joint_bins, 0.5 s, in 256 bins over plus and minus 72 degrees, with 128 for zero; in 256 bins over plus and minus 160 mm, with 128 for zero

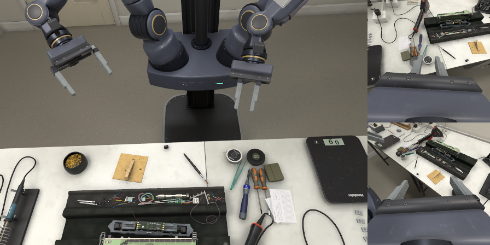R joints 35 -6 -11 115 48 66 63, 377 -339 237, 63 56 -54, 68 -73 4, 110. L joints 39 18 69 135 68 -36 94, 447 98 179, 77 -22 -60, -29 -96 -3, 32. Torso joints 411. Camera 905 -49 747, -58 -4 -81, 1 100 -5

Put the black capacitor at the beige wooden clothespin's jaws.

128 128 128 128 128 128 128 255 60 174 102 112 130 57 159 74 128
